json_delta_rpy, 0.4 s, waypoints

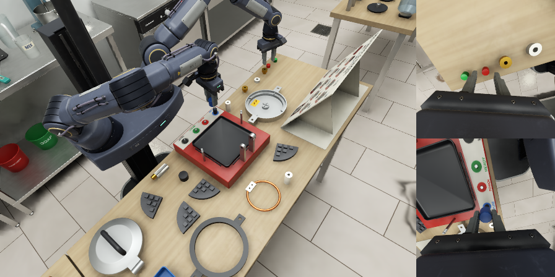R 305 232 979, -1 0 -100, -98 18 0, 27. L 287 684 881, 0 0 -100, -42 -91 0, 38. Base. Camera 848 -300 1692, -47 41 -78, 76 64 -12

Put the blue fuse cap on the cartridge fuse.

{"right": {"position": {"x": -0.3, "y": 12.8, "z": -12.0}, "rotation": {"roll": 0.5, "pitch": -0.2, "yaw": 6.5}, "grip": 0.00}, "left": {"position": {"x": 0.5, "y": -0.7, "z": 0.5}}, "base": {"forward": 0.8, "left": 0.1, "turn_left": 0.0}}
